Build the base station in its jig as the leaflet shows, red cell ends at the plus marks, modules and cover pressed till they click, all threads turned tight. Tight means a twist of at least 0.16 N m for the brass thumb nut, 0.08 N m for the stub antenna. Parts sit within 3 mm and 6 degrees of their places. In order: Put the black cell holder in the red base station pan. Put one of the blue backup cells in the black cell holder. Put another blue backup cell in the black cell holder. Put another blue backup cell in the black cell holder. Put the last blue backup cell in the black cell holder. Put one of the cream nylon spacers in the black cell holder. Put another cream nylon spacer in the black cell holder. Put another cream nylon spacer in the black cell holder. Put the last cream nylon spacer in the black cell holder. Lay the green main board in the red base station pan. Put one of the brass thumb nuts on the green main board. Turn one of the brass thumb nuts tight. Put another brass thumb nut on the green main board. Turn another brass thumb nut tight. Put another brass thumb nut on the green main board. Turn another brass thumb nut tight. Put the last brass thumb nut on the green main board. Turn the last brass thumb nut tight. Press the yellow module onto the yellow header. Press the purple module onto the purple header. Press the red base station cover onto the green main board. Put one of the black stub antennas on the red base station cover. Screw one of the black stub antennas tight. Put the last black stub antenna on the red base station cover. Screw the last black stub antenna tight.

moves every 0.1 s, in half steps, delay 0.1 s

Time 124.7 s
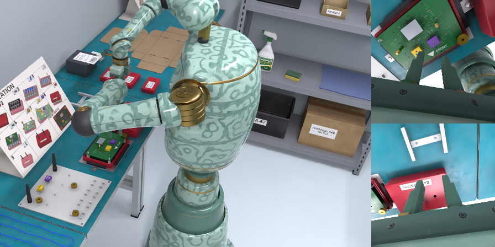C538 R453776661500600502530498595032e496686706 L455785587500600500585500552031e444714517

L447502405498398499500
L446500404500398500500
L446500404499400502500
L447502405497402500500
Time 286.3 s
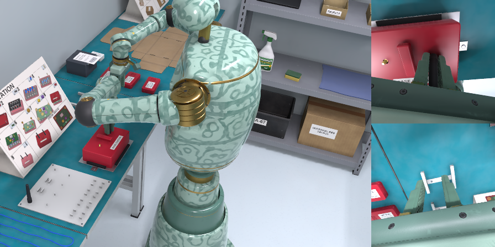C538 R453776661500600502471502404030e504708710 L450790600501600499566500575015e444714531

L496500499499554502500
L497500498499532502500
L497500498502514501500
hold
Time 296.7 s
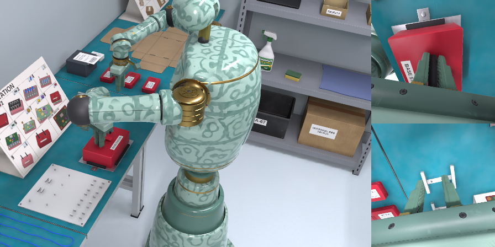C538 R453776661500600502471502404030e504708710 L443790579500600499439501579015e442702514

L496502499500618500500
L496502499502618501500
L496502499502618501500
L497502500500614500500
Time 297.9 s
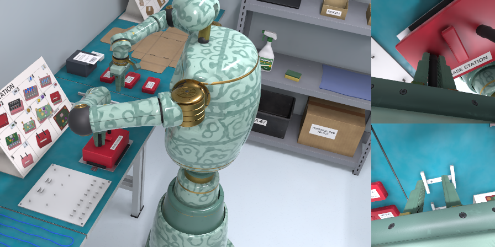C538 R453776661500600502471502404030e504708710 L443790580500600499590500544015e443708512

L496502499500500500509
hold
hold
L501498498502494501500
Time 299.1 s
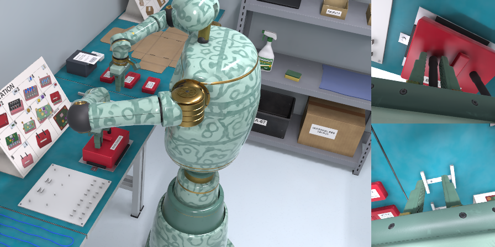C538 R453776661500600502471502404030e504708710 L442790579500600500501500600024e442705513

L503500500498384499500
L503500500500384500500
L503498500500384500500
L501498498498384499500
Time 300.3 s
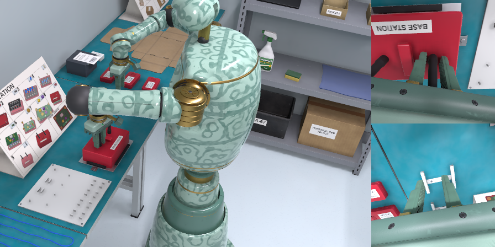C538 R453776661500600502471502404030e504708710 L443790579500600499456500410024e441694519

L502500501500398500500
L503498500500414500500
L501498498500434500500
L500498500500456500500
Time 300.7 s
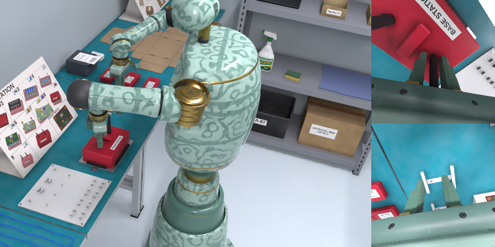C538 R453776661500600502471502404030e504708710 L443790579500600500537499407024e441690522

L500500500500478500500
L500500500500494500484
hold
hold
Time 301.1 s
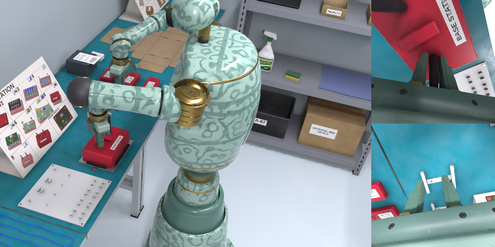C538 R453776661500600502471502404030e504708710 L443790579500600500551499414015e441689522

hold
L500498500500506500500
L500498500500532500500
L500498500500564500500
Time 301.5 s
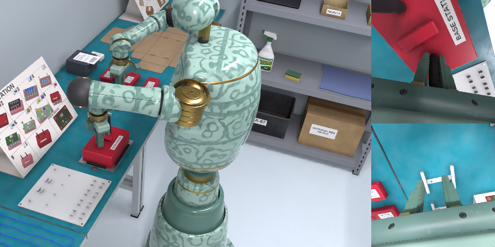C538 R453776661500600502471502404030e504708710 L443790579501600500541499409015e441690522

L500498500500592500500
L500498500500608500500
L500500500502614501500
L500500500502616501500
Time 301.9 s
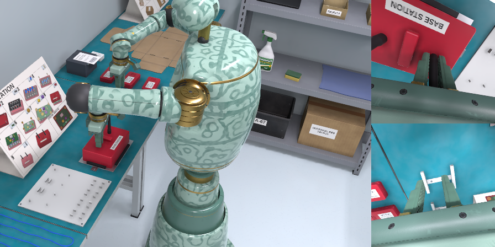C538 R453776661500600502471502404030e504708710 L443790579500600499464500407015e441694519

L500500500500616500500
L498500499500616500500e500510493
L498500499502616501500
L498500499502618501500
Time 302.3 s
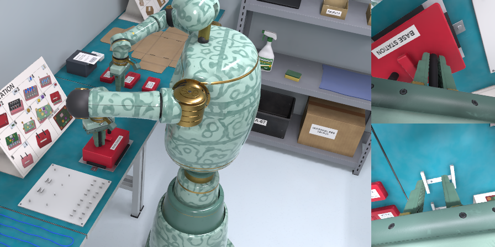C538 R453776661500600502471502404030e504708710 L443790579500600499405500470015e441697517

L498500499501614498500
L498500499500616500500
L497500498502616501500
L497500498502616501500
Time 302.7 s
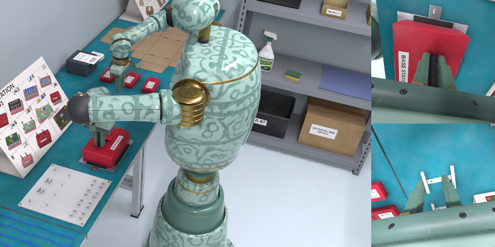C538 R453776661500600502471502404030e504708710 L443790579501600499416501555015e442701515

L497500498502616501500
L497500498502616501500
L497500498502616501500
L496500499502618501500
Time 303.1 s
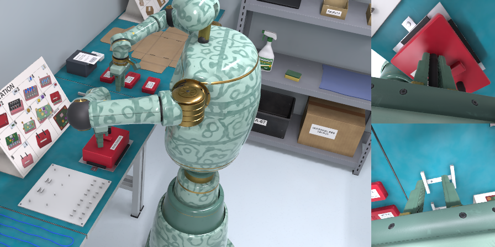C538 R453776661500600502471502404030e504708710 L443790579501600499491501600015e442705513

L496500499502616501500e502506494
L496500499502612501500
L496500499502602501500
L496500499502586501500
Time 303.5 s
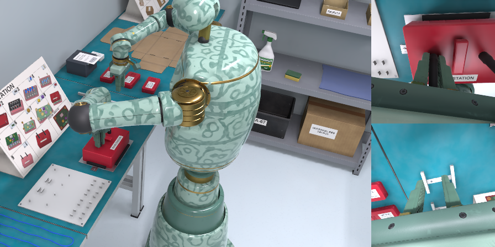C538 R453776661500600502471502404030e504708710 L443790579501600499569500573015e443707512

L496500499502564501500
L496500499502544501500
L496500499502522501500
hold
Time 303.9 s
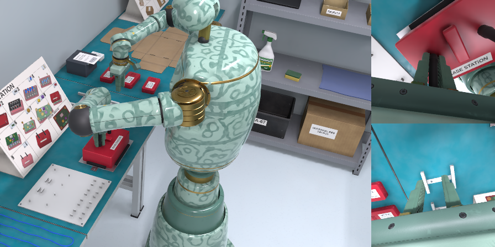C538 R453776661500600502471502404030e504708710 L443790579501600499590500544015e443708512

hold
L496500499500500500510
L496500499500500500509
hold
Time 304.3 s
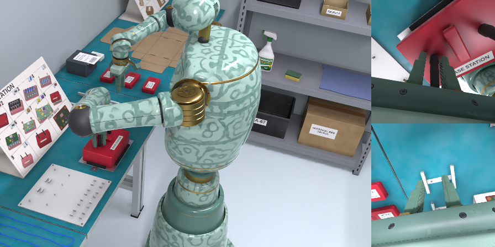C538 R453776661500600502471502404030e504708710 L443790579501600499590500543024e443708512

hold
L503498500500494500500
L502498501500468500500
L500500500500436500500
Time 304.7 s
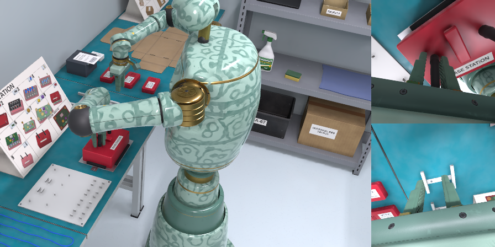C538 R453776661500600502471502404030e504708710 L443790579501600499585500553024e443708512

L500500500500408500500
L500498500499392502500
L503498500499386502500
L503500500500384500500
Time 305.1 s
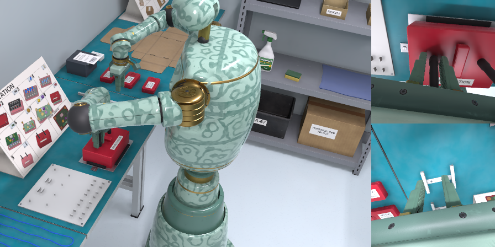C538 R453776661500600502471502404030e504708710 L443790579500600499523501597024e443705513

L500498500500382500500
L500498500500384500500e496480509
L503500500500386500500
L502498501498386499500
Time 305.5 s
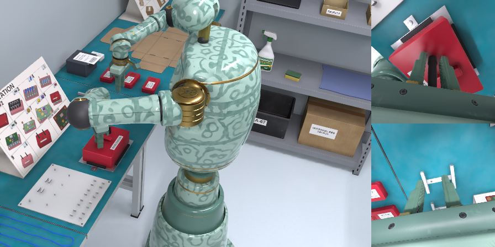C538 R453776661500600502471502404030e504708710 L443790579500600500439500579024e442702514

L502498501498382499500
L501500498500384500500
L503500500500386500500
L503498500498382499500
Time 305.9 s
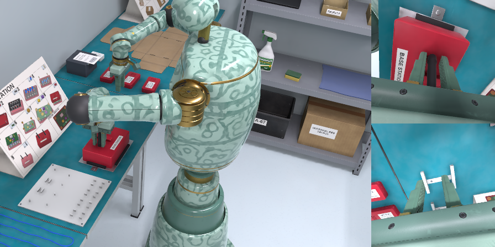C538 R453776661500600502471502404030e504708710 L443790579500600499400500501024e442699516

L500498500500384500500
L500500500500384500500e499480512
L500498500500386500500
L500498500498384499500
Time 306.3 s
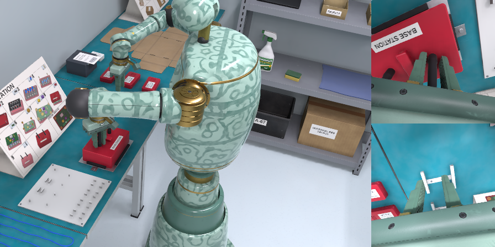C538 R453776661500600502471502404030e504708710 L443790579500600499437500423024e441695518

L503500500498384499500
L503500500500386500500
L502498501500398500500
L500498500500414500500
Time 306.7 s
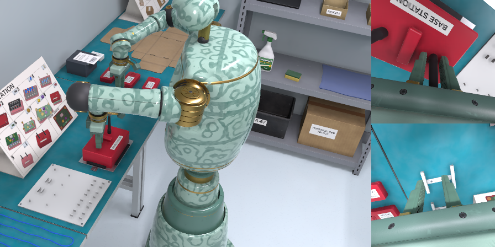C538 R453776661500600502471502404030e504708710 L443790579500600499516499401024e441691521

L501500498500434500500
L501500498500456500500
L502498501500478500500
L502498501500494500484
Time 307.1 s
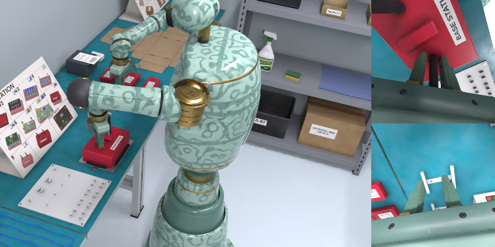C538 R453776661500600502471502404030e504708710 L443790579500600499550499414024e441690522

hold
hold
hold
L500500500500506500500
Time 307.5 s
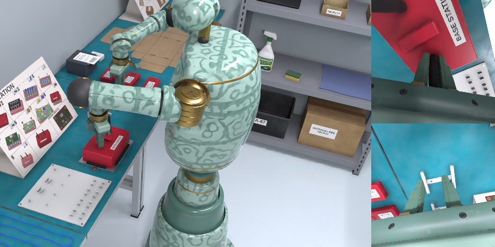C538 R453776661500600502471502404030e504708710 L443790579501600499550499414015e441690522

L500500500500532500500
L500500500500564500500
L500500500500590500500
L500500500502606501500
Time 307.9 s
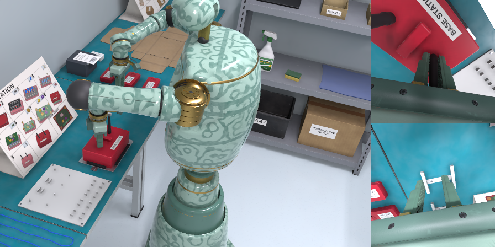C538 R453776661500600502471502404030e504708710 L443790579501600499508499400015e441692521

L498500499502614501500
L498500499500616500500
L498500499500618500500
L498500499503618500500e501512488
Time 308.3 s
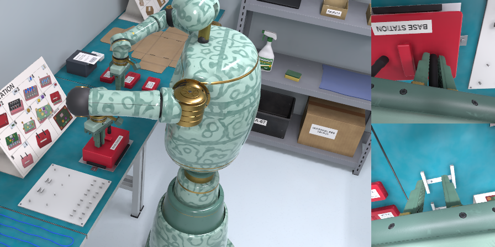C538 R453776661500600502471502404030e504708710 L443790579500600499428500431015e441696518

L498500499503616500500
L498500499500614500500
L498500499500618500500
L498500499502616501500
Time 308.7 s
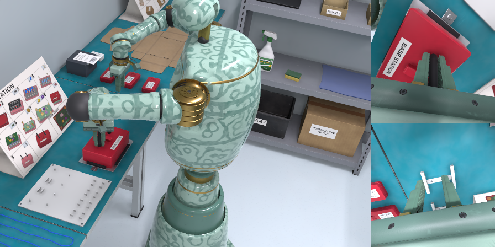C538 R453776661500600502471502404030e504708710 L443790579501600499401501514015e442699516

L498500499502614501500
L498500499500616500500
L497500498502616501500
L497500498502614501500
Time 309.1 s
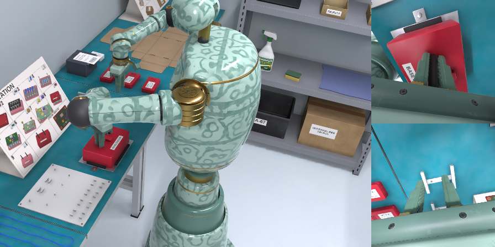C538 R453776661500600502471502404030e504708710 L443790579501600499439501579015e442702515

L497500498500616500500
L497500498502618501500
L496500499502616501500e502508494
L496500499500612500500
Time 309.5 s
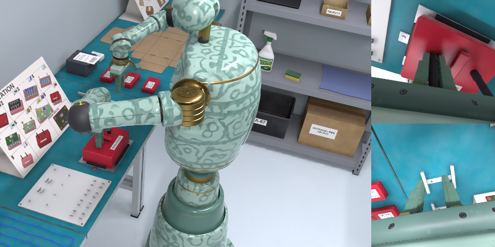C538 R453776661500600502471502404030e504708710 L443790579501600499524500597015e443706513

L497500498502602501500
L497500498502586501500
L497500498500564500500
L496500499500544500500
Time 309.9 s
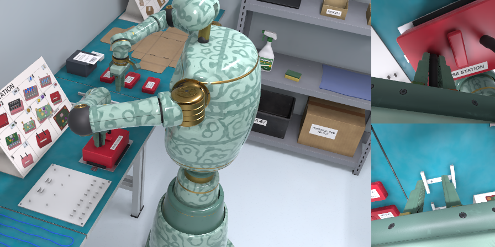C538 R453776661500600502471502404030e504708710 L443790579501600499585500553015e443708512

L496500499500522500500
hold
hold
L497500498502500501510
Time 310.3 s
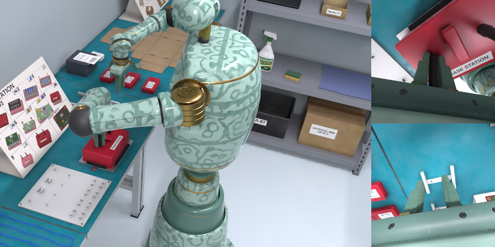C538 R453776661500600502471502404030e504708710 L443790579501600499590500544015e443708512

hold
L497500498500498500500
hold
L502498501500494500500
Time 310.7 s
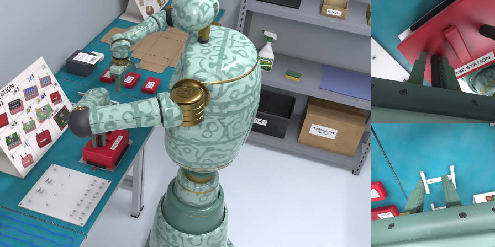C538 R453776661500600502471502404030e504708710 L443790579500600499590500544025e443708511

L502498501500468500500
L502500501500438500500
L503500500500410500500
L501498498500392500500
